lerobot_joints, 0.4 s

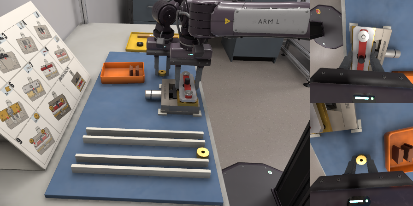R joints 13 0 -12 65 -13 -77 -65, 497 -138 28, 0 0 -100, 100 0 0, 27. L joints 12 0 -29 75 -50 -83 -12, 419 14 72, 0 0 -100, 100 1 0, 47. Torso joints 943. Base. Camera 490 641 450, 3 -81 -59, -100 -5 2
{"right_j1.pos": 13.3, "right_j2.pos": 0.1, "right_j3.pos": -12.5, "right_j4.pos": 64.6, "right_j5.pos": -12.8, "right_j6.pos": -77.2, "right_j7.pos": -65.1, "right_grip.pos": 24, "left_j1.pos": 11.8, "left_j2.pos": 0.1, "left_j3.pos": -28.7, "left_j4.pos": 75.1, "left_j5.pos": -49.9, "left_j6.pos": -83.0, "left_j7.pos": -11.6, "left_grip.pos": 43, "t1.pos": 943.1, "forward.pos": 0.0, "left.pos": 0.0, "turn_left.pos": 0.0}

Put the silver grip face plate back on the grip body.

{"right_j1.pos": 13.4, "right_j2.pos": 0.1, "right_j3.pos": -12.5, "right_j4.pos": 64.5, "right_j5.pos": -12.8, "right_j6.pos": -77.2, "right_j7.pos": -65.1, "right_grip.pos": 0, "left_j1.pos": 12.2, "left_j2.pos": 0.8, "left_j3.pos": -29.7, "left_j4.pos": 74.3, "left_j5.pos": -49.0, "left_j6.pos": -81.2, "left_j7.pos": -11.7, "left_grip.pos": 34, "t1.pos": 943.1, "forward.pos": -0.1, "left.pos": 0.0, "turn_left.pos": 0.0}
